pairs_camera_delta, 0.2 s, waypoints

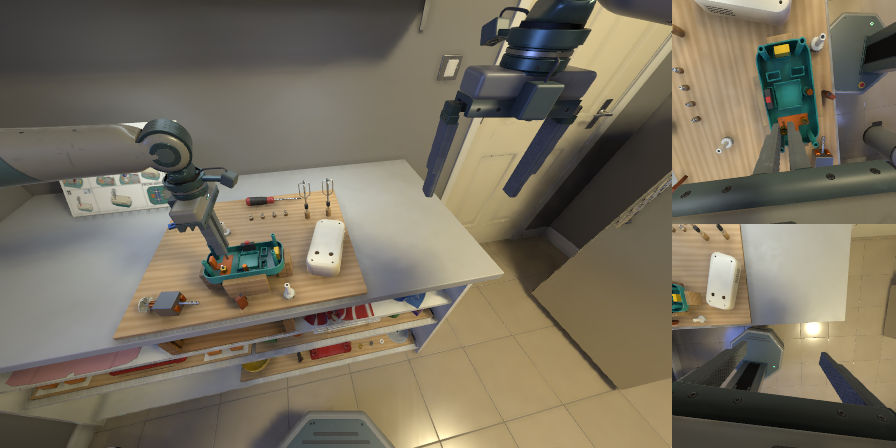R 225 -61 374, 0 73 69, 100 0 0, 128. L -283 57 554, 0 73 69, 16 68 -72, 12. Base. Camera 1407, 0 -73 -69

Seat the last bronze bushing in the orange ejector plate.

L: position x=+0 y=+4 z=+6 grip=-12 | base forward=+0 left=+0 turn_left=+0.0
